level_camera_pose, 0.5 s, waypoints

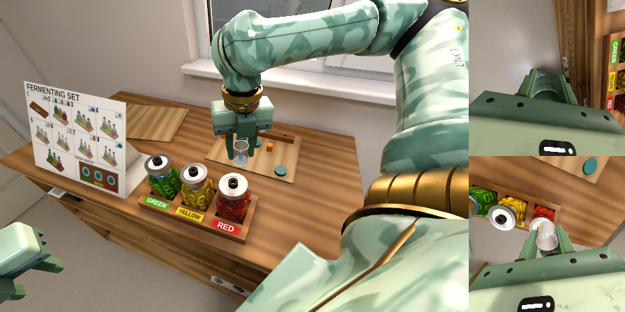R 14 289 302, 1 100 0, 98 -1 18, 35. L -321 351 70, -12 98 12, 70 0 71, 40. Base. Head -40 45. Camera 520, 0 71 71, 100 0 0
R504572325501600500598499518035 L420588268488598512570500571040 B500500500 E500500

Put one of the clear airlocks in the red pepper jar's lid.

R500575319500600499598500518029 E501500
